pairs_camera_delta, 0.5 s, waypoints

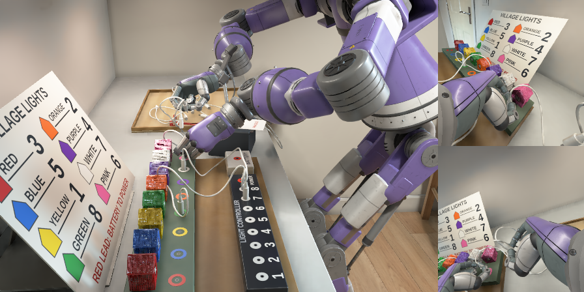R -86 -87 1058, -16 85 -51, -98 -7 18, 0, tips 18 36 106, 19 55 109, 7 45 63, -10 43 56. L -91 14 985, -59 52 61, 49 -37 79, 0, tips 20 -36 105, 19 -55 108, 7 -45 62, -10 -43 56. Base. Camera 465, -1 -92 -40

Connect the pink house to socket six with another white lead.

R: position x=+0 y=+0 z=+0 grip=+1 thumb thumb_x=+3 thumb_y=+20 thumb_z=-13 index index_x=+4 index_y=-20 index_z=-15 middle middle_x=+0 middle_y=+0 middle_z=+1 ring ring_x=+0 ring_y=+0 ring_z=+1 | L: position x=+7 y=-7 z=-5 rotation rx=+0.2 ry=+0.1 rz=-0.2 grip=+7 thumb thumb_x=+0 thumb_y=+6 thumb_z=+0 index index_x=+0 index_y=-7 index_z=-1 middle middle_x=+0 middle_y=+0 middle_z=+1 ring ring_x=+0 ring_y=+0 ring_z=+0 | base forward=+0 left=+0 turn_left=+0.0
